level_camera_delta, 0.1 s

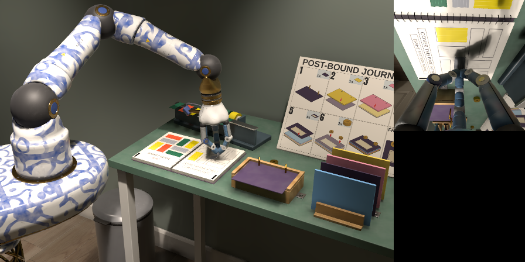R 51 714 1367, 10 99 -5, 86 -6 51, 0, tips 0 -5 147, 5 4 148, -9 5 146. Base. Camera 762, -1 43 90, 100 1 0

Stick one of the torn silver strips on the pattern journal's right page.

R507505495500494499500t500509495i488491492m509495495 B500500500
